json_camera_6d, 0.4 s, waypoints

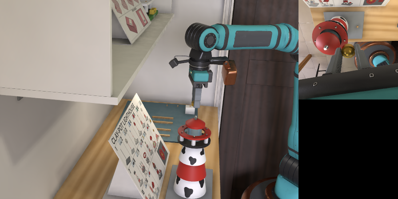R 159 9 1249, -3 93 38, -4 -38 93, 28. Camera 1557, 3 -93 -37
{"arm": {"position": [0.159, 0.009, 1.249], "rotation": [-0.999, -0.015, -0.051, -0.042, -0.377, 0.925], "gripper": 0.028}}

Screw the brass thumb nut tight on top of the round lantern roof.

{"arm": {"position": [0.154, 0.032, 1.197], "rotation": [-0.990, 0.027, -0.141, -0.141, -0.375, 0.916], "gripper": 0.001}}
